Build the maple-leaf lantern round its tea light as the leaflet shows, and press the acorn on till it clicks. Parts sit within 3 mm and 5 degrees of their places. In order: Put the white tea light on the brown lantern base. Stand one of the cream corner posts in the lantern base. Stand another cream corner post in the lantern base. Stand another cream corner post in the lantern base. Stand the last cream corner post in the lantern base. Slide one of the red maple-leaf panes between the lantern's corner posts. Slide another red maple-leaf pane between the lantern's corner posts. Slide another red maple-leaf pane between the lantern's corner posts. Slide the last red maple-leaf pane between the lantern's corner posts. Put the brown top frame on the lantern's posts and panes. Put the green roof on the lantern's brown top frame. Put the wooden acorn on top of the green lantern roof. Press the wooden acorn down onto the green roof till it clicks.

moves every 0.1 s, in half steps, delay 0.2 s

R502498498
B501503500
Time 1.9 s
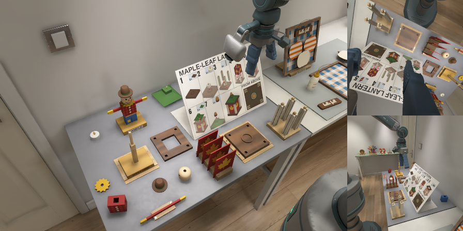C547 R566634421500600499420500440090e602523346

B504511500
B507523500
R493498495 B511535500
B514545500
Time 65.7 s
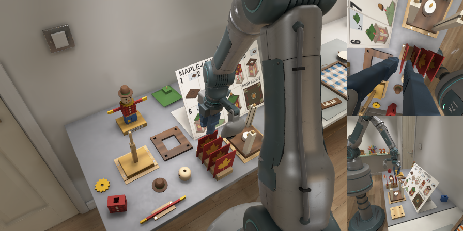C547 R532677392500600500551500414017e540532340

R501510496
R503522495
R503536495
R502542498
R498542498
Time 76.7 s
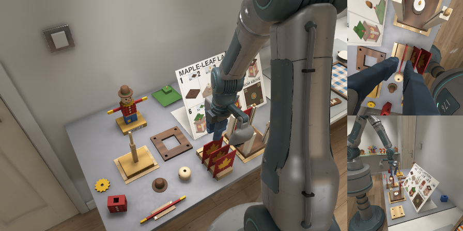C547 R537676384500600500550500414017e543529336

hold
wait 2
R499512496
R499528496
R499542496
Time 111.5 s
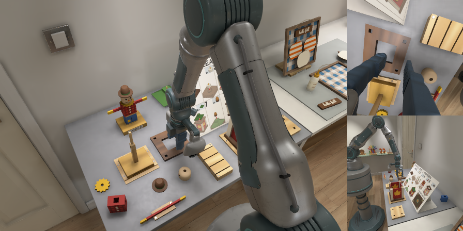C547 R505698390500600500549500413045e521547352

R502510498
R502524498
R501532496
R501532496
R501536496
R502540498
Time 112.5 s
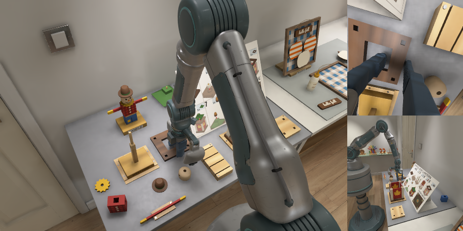C547 R506711390500600500549500413045e518557359

hold
R500500498
hold
hold
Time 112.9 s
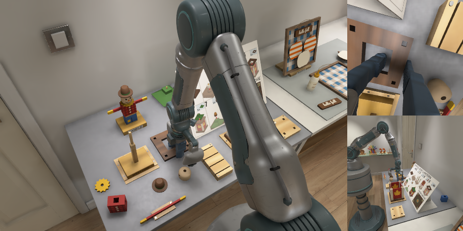C547 R506713391500600500548500412045e518559360

R500500498500500500487
hold
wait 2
R500500498502500500490
R500500498502500500490
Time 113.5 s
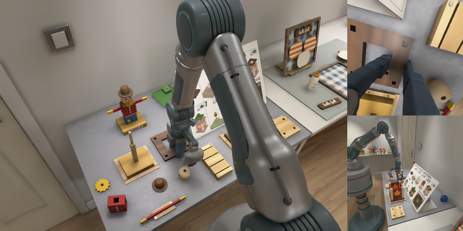C547 R506713391500600500548500412034e518559360

R500500498500500500490
hold
hold
hold
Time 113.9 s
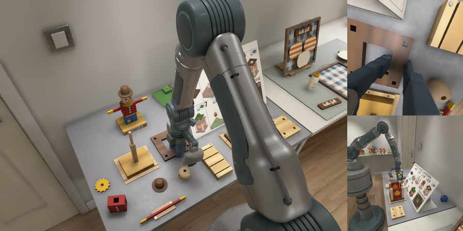C547 R505713391500600499548499412033e518559360

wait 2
R500482498
R500458498
R500420498
R501392496
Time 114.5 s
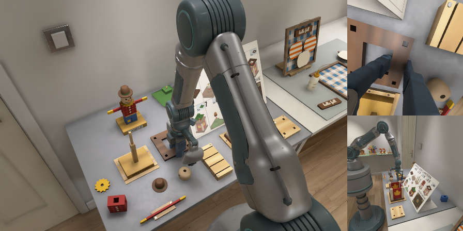C547 R505711391500600500548500412033e518558359

R501374496
R501368496
R500366498
R500364498500500500500
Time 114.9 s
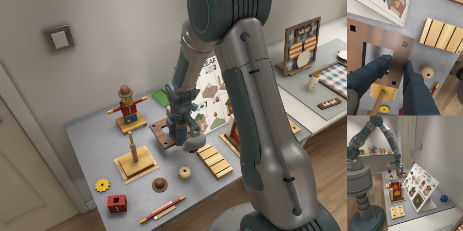C547 R506689390500600500548500412033e522543348

R502366500500502500500
R508368501500506500500
R519386505500516500500
R534408508500528500500
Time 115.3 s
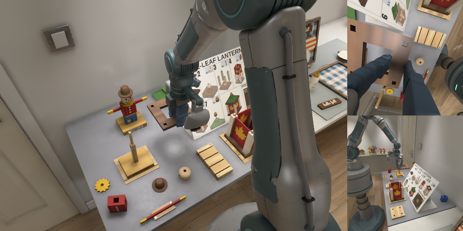C547 R506658391500600500547500412033e531526327

R558444518500546500500
R582474526500564500500
R599500531500578500500
R605512532500584500500
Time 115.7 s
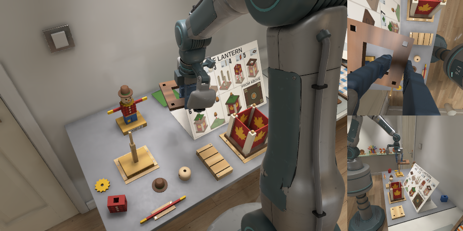C547 R515646393500600500524500403033e536522321

R605532532502584500500
R606552534502584498500
R601566532502582498500
R597572531502578500500
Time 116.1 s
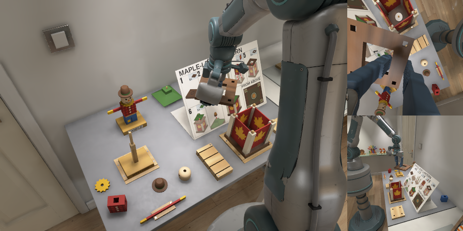C547 R536650400499600500465500406033e544524326

R584564523502566500500
R568552518502554498500
R547536514502538498500
R530524509502526498500
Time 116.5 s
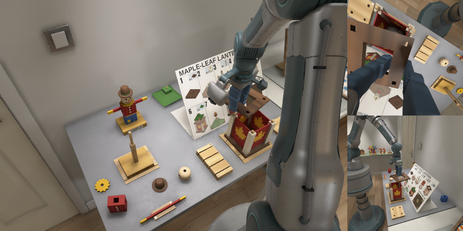C547 R555664407499600499423499436033e551531338

R515510503
hold
hold
hold
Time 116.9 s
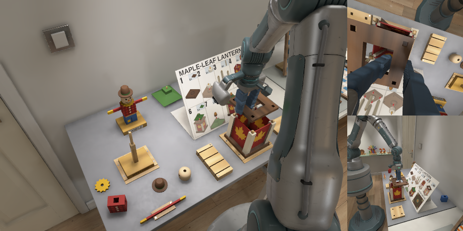C547 R561669409500600500414500450033e555534343

hold
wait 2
R500506480
R501514463
R502518455
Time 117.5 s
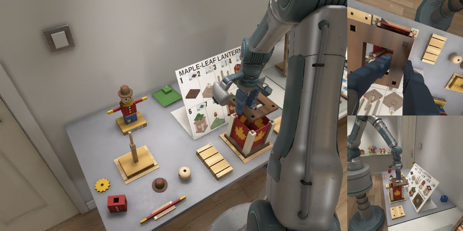C547 R561669407500600500414500449033e555534343

R503518459
R501520473
R502520487
R499518496
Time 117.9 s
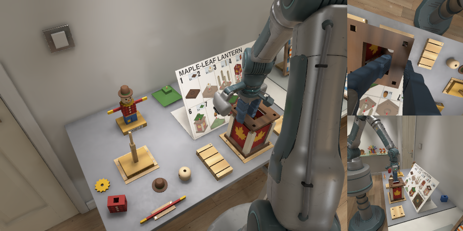C547 R561674400500600500414500449033e555533342

R500514498
R500510498
R500506498500500502500
hold
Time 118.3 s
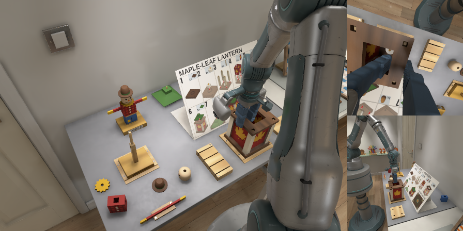C547 R561678400500600500414500449033e555535344

hold
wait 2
R499500496502500500510
R499500496502500500508
hold
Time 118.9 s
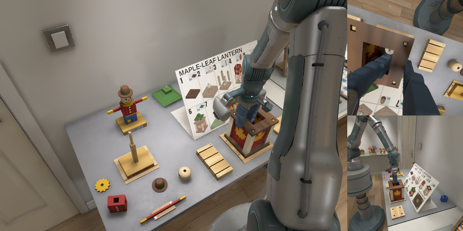C547 R561678400500600500414500449033e556535345

hold
hold
hold
R500496498
hold
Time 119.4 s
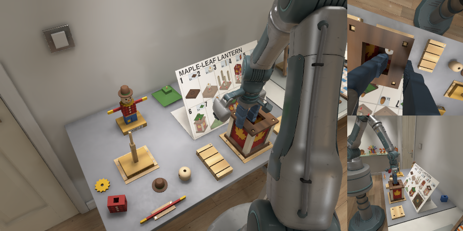C547 R561678400500600500414500449041e556535345

hold
R499494496
R497490494
R497480494
R497468496
R500454498
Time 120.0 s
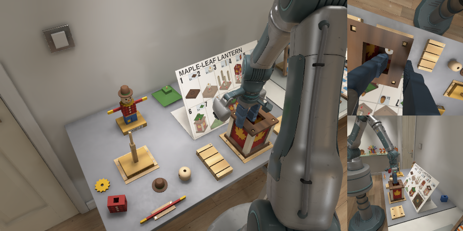C547 R561677399500600500414500449041e555534343

R502448498
R502456500
R502470500
R502486498
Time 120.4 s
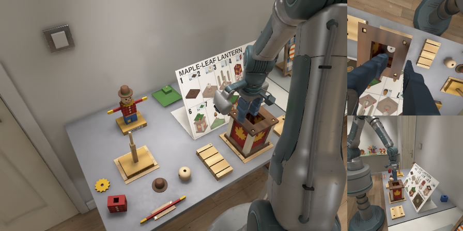C547 R561668400500600501414500449041e555530337

hold
hold
hold
B501496500
B505485500
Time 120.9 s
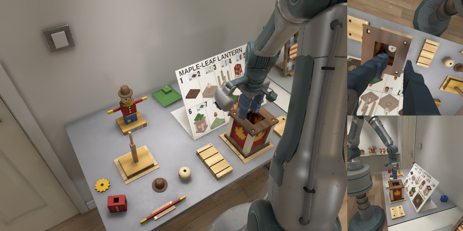C547 R561666400500600500414500449041e555530337

B509470500
B514457500
R505500503 B516449500
B516447500
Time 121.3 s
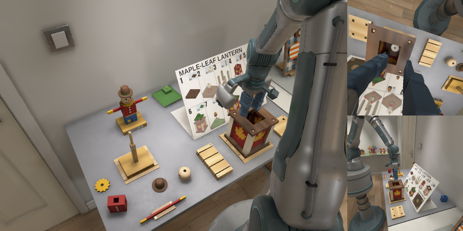C547 R564666404500600501414500449041e558530342

B514452500
B511463500
B507479500
hold
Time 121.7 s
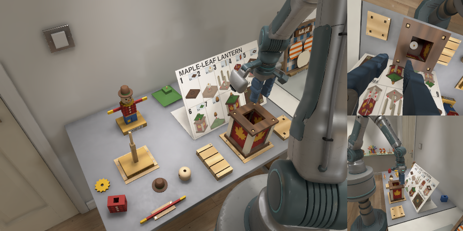C547 R579667425499600500414499449041e573530362

hold
hold
hold
hold
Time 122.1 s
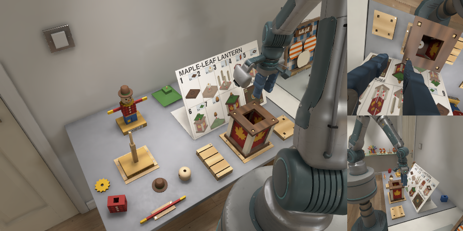C547 R580666427500600500414500449041e574529363

hold
hold
hold
hold
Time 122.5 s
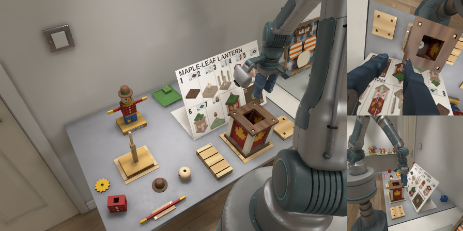C547 R580666427500600500414500449041e574530364

hold
R487488504
R468478514500500500509
R440460527500498500500
R419448535
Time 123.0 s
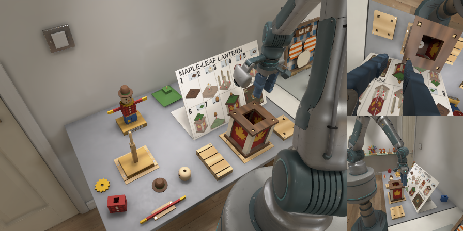C547 R580666427500600500414500449041e574530364

R406438544500496500500
R401436547
R397434549
R397436547500498502500
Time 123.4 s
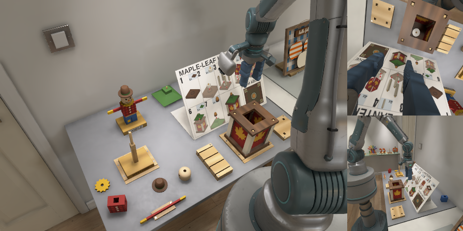C547 R562655436500600500415500448050e565529363

R399442547500496502500
R399454547
R393472550500498502500
R388488553502496502500
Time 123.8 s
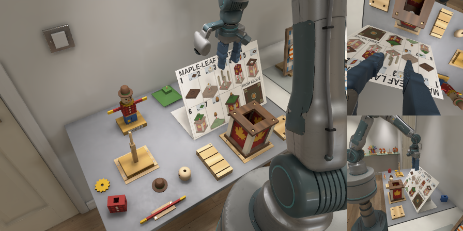C547 R541643447500600500416500446050e556532366

R391498550
R402502544
R423514534500498500500
R438532528
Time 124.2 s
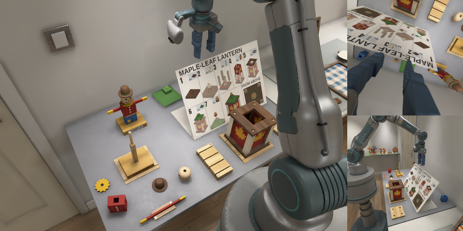C547 R521641457500600500417500445050e548538372

R444562526502498502500
R442588527502498502500
R440606527
R440610527500498502500
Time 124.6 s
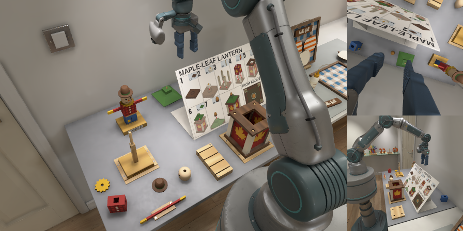C547 R507648464501600500417500444050e540549380

R446610526
R453608523502498502500
R462598517
R474580511
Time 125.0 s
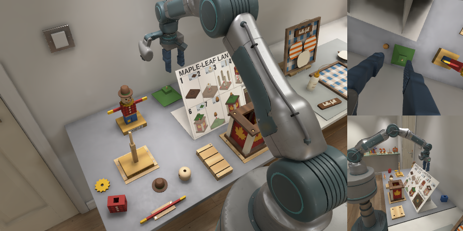C547 R493673471500600499418500443050e529572392

R485554507
R490534502
R494514499
hold
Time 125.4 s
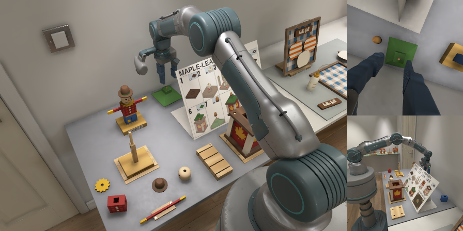C547 R488689473500600500418500442050e526583395

hold
R502496498
hold
hold
hold
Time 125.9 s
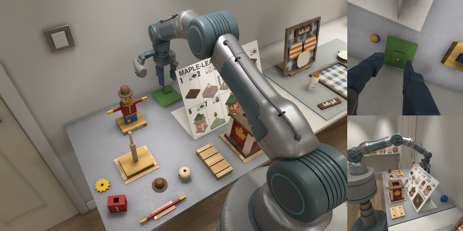C547 R488690473500600500418500442050e526583395

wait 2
R500518498500498500500
R498538498
R497550496
R498542498
R502532498
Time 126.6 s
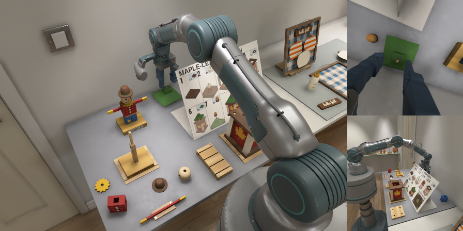C547 R487697473500600500419500442050e525588396

R504522499
R504514499
R504508499
R502502498
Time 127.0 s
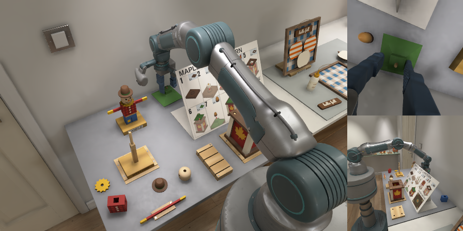C547 R488703474500600500419500442050e525592398

hold
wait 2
R502498498500500500480
hold
hold
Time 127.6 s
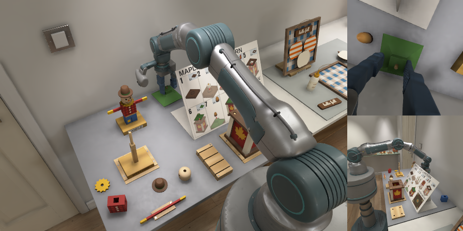C547 R488703474500600500419500442050e525593398

R499496496
R499496496
hold
R500496498500500500492
hold
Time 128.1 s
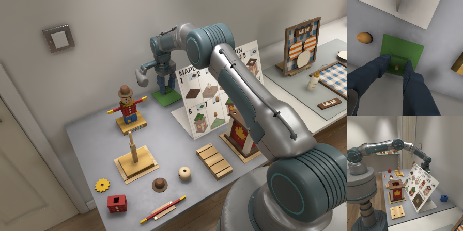C547 R488703474500600500419500442035e525593398

hold
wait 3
R501494496
hold
hold
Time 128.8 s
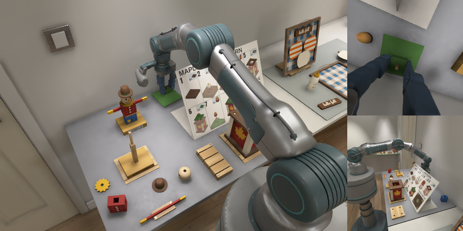C547 R488703474500600500419500442035e525593398

hold
R502478498
R501454496
R503420495502500500500
R504396491
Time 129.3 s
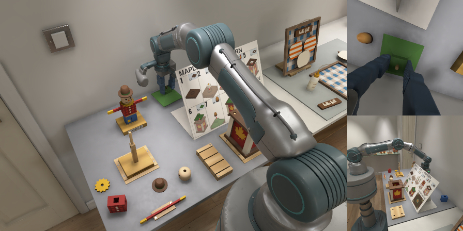C547 R488701474500600500419500442035e525590397

R508374490
R512368488
R516366485
R517366483
